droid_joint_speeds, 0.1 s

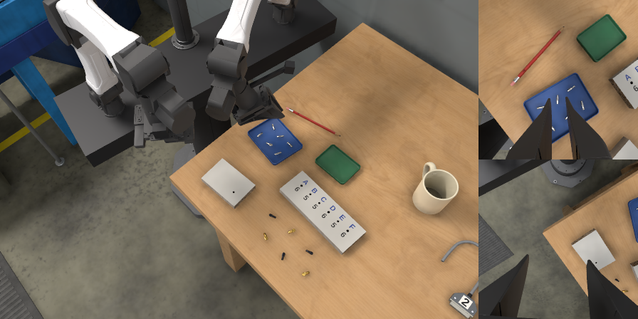R joints 11 9 84 88 90 40, 323 -220 205, -1 0 -100, 48 88 0, 75. L joints 53 43 66 78 117 -58, 391 45 110, 30 35 -89, 90 -41 14, 19. Camera 905 -352 1024, -44 22 -87, 55 83 -6

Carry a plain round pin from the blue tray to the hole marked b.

[0.00, 0.00, 0.00, 0.00, 0.00, 0.00, 0.00, 0.07, 0.35, -0.11, -0.05, 0.13, -0.56, 0.75]
